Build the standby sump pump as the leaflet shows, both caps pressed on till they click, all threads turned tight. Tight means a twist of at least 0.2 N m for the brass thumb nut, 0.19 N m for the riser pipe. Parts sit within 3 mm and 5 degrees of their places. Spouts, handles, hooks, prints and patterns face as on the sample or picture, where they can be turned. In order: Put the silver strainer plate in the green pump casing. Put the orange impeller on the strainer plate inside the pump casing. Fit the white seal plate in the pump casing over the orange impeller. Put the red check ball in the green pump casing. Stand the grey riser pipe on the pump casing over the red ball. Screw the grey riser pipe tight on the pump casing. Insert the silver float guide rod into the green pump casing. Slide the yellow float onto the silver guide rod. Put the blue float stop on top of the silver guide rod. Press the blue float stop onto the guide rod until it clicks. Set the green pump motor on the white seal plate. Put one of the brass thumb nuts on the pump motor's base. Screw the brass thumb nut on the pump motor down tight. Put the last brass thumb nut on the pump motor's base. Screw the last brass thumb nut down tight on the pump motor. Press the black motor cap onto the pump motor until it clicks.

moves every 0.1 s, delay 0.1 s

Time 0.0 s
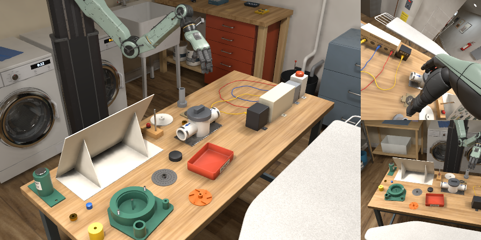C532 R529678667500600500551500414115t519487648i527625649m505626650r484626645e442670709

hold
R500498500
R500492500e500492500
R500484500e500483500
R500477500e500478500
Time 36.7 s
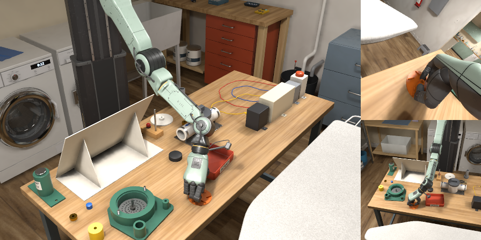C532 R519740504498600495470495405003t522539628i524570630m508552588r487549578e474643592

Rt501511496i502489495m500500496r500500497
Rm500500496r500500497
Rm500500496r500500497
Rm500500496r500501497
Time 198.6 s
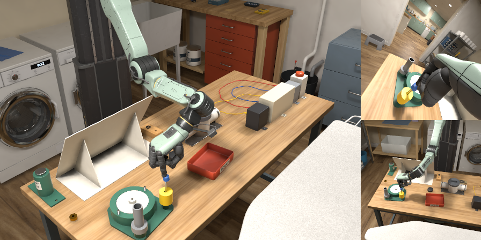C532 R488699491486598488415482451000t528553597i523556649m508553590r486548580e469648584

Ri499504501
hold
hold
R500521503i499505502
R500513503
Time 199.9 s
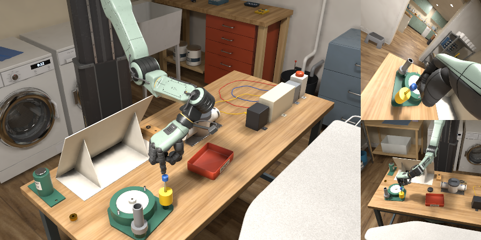C532 R488696491485599491415483449000t528553597i523557649m508553590r486548580e469648584

hold
Ri500501500
R499499500
R499495500
R500494500i500502501
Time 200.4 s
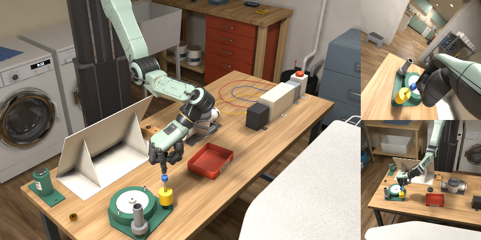C532 R488695491485599491415483450000t528552597i523556648m508553590r486548580e469648584

hold
R500500500
Ri500501500
hold
Rt499501502i499504501
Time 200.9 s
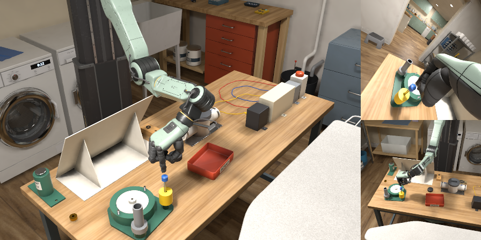C532 R488694491485599491415483450000t528553597i524557649m508553590r486548580e469648584

Rt498498521i497516504
Rt495479545i496540505
Rt492451549i496554501
Rt494439531i498550497
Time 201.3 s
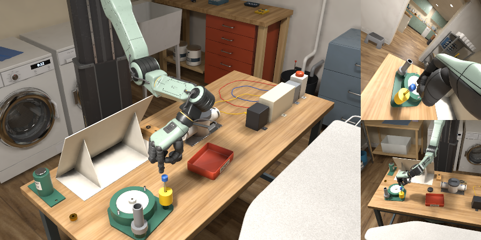C532 R488694491485598491415483450003t524544629i520581654m508553590r486548580e469648584

Rt497453508i500533495
Rt500479498
Rt500493498i500509497
Ri500507498
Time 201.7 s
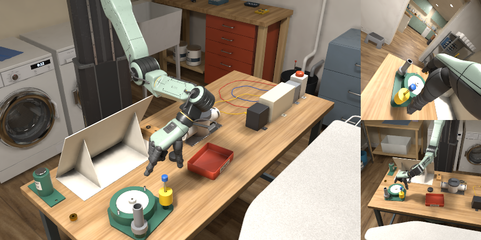C532 R488694491485599491415483450077t520490648i520619650m508553590r486548580e469648584

Rt501497499
Rt500499500
Rt500499500
hold
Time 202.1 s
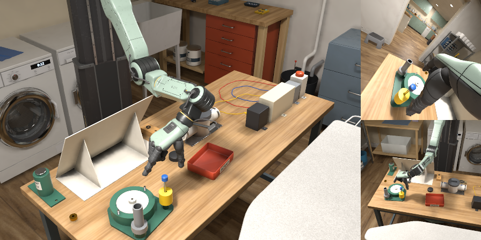C532 R488694491485599491415483450083t520487647i520625648m508553590r486548580e469648584

hold
R496488499498499499500t500508501i500497501
R491474498496498499500t500512501i500493501
R486463498494498498500t500513501i500490501
